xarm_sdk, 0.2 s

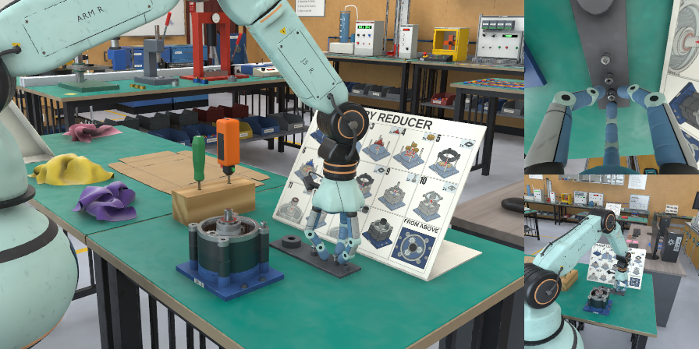R 526 -231 30, -1 0 -100, 79 -62 -1, 22, tips 0 -19 146, 16 9 147, -16 9 146. Base. Camera -205 -858 452, 63 73 -27, 75 -66 0
arm.set_servo_cartesian([525.8, -230.8, 30.3, -179.6, 0.2, 51.8])
arm.set_gripper_position(129)
arm.move_thumb(0.0, -19.3, 146.4)
arm.move_index(16.0, 9.3, 146.9)
arm.move_middle(-16.0, 9.5, 146.3)
base.move(0.0, 0.0, 0.0)

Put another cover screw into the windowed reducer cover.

arm.set_servo_cartesian([525.8, -231.0, 30.3, -179.7, 0.2, 51.8])
arm.set_gripper_position(93)
arm.move_thumb(0.0, -15.3, 146.4)
arm.move_index(11.0, 6.3, 145.9)
arm.move_middle(-12.0, 7.5, 146.3)
base.move(0.2, -0.1, 0.0)
